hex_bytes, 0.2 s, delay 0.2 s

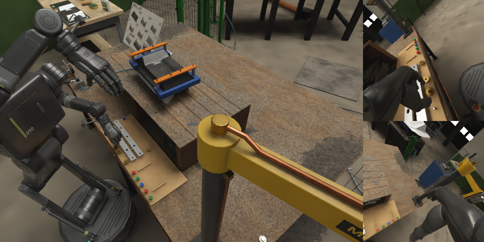R -273 451 596, 0 100 0, 94 0 -33, 96, tips 15 -12 123, 21 106 124, 4 106 125, -13 107 122, -28 104 102. L -451 1050 832, 0 100 0, -67 0 74, 23, tips 15 -20 125, 15 -73 125, 6 -44 74, -10 -40 66, -21 -39 60. Base. Camera 1090, -4 73 69, 100 5 0

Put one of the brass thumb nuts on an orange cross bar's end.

8008008008008008000008008008008008008008008008008008008008008008008027F5888800800800C2A800800800800800800800800800800800800800800800800800800
